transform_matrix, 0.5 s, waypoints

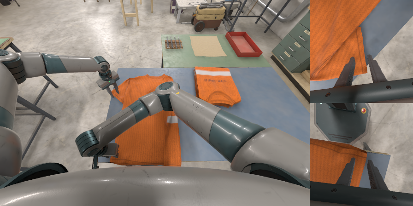R 226 228 826, 0 0 -100, -1 100 0, 37. L 635 289 825, 0 0 -100, -75 67 0, 37. Base. Head 0 57. Camera 126 3 1501, 54 0 -84, 0 -100 0
right matrix: -1.000 -0.012 -0.002 0.226 -0.012 1.000 0.001 0.228 0.002 0.001 -1.000 0.826; gripper: 0.037
left matrix: -0.666 -0.746 0.002 0.635 -0.746 0.666 -0.001 0.289 -0.001 -0.002 -1.000 0.825; gripper: 0.037
base: 0.000 0.000 0.000
head: 0.000 0.999

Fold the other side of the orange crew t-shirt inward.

right matrix: -1.000 -0.011 -0.001 0.225 -0.011 1.000 0.004 0.228 0.001 0.004 -1.000 0.813
left matrix: -0.667 -0.745 0.004 0.634 -0.745 0.667 -0.002 0.289 -0.001 -0.004 -1.000 0.812
